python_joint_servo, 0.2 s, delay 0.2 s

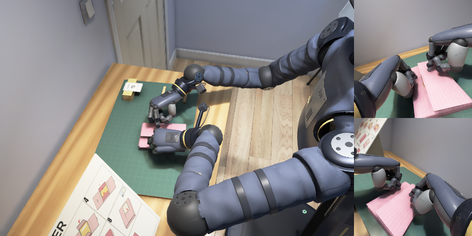R joints 31 19 -35 95 56 -52 2, 565 20 53, 2 52 -85, 76 54 35, 0, tips 21 44 80, 17 49 125, 6 43 74, -10 40 66, -22 39 60. L joints 75 34 -108 117 3 -81 128, 549 76 44, 44 -23 -87, -88 -32 -36, 0, tips 21 -44 80, 17 -47 124, 6 -44 75, -10 -40 66, -23 -38 60. Torso joints 688. Base. Camera 269 675 872, 22 -64 -73, -95 -32 -1
right.servo_j([0.545, 0.325, -0.609, 1.662, 0.984, -0.903, 0.034])
right.gripper.move(0.000)
right.move_thumb(0.021, 0.044, 0.080)
right.move_index(0.017, 0.049, 0.125)
right.move_middle(0.006, 0.043, 0.074)
right.move_ring(-0.010, 0.040, 0.066)
right.move_little(-0.022, 0.039, 0.060)
left.servo_j([1.316, 0.597, -1.892, 2.041, 0.060, -1.409, 2.230])
left.gripper.move(0.000)
left.move_thumb(0.021, -0.044, 0.080)
left.move_index(0.017, -0.047, 0.124)
left.move_middle(0.006, -0.044, 0.075)
left.move_ring(-0.010, -0.040, 0.066)
left.move_little(-0.023, -0.038, 0.060)
torso.move(0.688)
base.move(0.000, 0.000, 0.000)

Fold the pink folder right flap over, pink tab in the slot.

right.servo_j([0.538, 0.324, -0.612, 1.650, 0.988, -0.890, 0.019])
right.move_thumb(0.021, 0.044, 0.081)
right.move_index(0.017, 0.048, 0.125)
left.servo_j([1.314, 0.596, -1.893, 2.038, 0.062, -1.408, 2.231])
left.move_index(0.017, -0.047, 0.123)
left.move_middle(0.006, -0.044, 0.074)
left.move_little(-0.022, -0.039, 0.060)
